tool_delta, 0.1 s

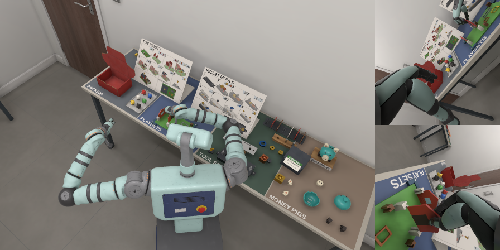R -72 1325 1091, 16 90 40, -84 -9 53, 0, tips 12 34 105, 17 46 105, 3 46 105. L -408 1251 909, -18 91 38, -37 30 -88, 81, tips 13 10 103, 18 -89 104, 3 -90 105. Base. Camera 1420, 2 80 60, 100 -2 0

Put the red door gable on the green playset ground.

R501499502500500500500t501514495i500491496m500495497 L500500500500500500500t500500500i500500500m500500500 B500500500
